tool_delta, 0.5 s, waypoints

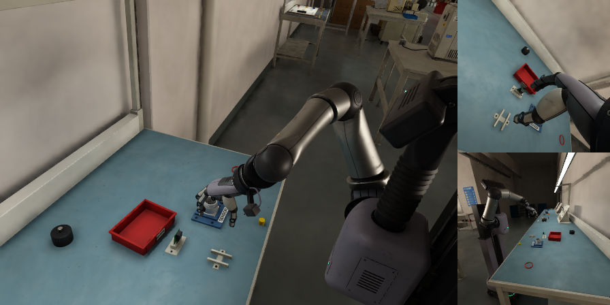R 23 506 515, -1 100 0, -90 -1 43, 62, tips 13 1 105, 20 74 106, 5 77 105, -8 33 55. Base. Camera 1515, 5 54 84, 99 -10 0

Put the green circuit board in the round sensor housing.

R463594589496500489462t501530497i499482499m500481498r500501498 B500501500
